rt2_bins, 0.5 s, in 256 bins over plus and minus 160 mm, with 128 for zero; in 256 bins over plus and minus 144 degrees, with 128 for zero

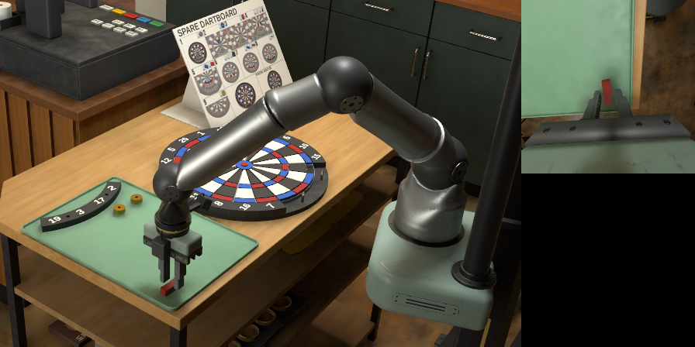R 511 312 32, 0 0 -100, -94 33 0, 25. Base. Camera 75 1518 1029, 19 -84 -50, -96 -26 7

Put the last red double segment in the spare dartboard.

0 128 128 125 128 128 128 254 128 128 128
